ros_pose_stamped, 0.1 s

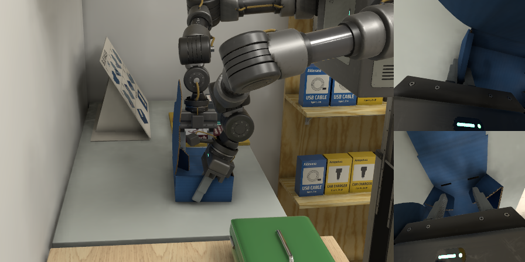R 489 -51 932, 1 13 -99, -100 4 0, 61. L 507 153 900, 44 -1 -90, -3 -100 0, 9. Camera 645 1407 1515, -10 -94 -33, -99 10 1
right_pose: {position: {x: 0.4887, y: -0.0511, z: 0.9323}, orientation: {x: -0.691, y: 0.720, z: 0.046, w: 0.050}}
right_gripper: {position: 0.0611}
left_pose: {position: {x: 0.5069, y: 0.1528, z: 0.9002}, orientation: {x: 0.974, y: -0.017, z: 0.228, w: 0.003}}
left_gripper: {position: 0.0090}

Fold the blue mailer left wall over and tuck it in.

right_pose: {position: {x: 0.4898, y: -0.0331, z: 0.9311}, orientation: {x: -0.692, y: 0.719, z: 0.047, w: 0.049}}
right_gripper: {position: 0.0941}
left_pose: {position: {x: 0.5074, y: 0.1524, z: 0.8982}, orientation: {x: 0.973, y: -0.018, z: 0.232, w: 0.003}}
left_gripper: {position: 0.0000}
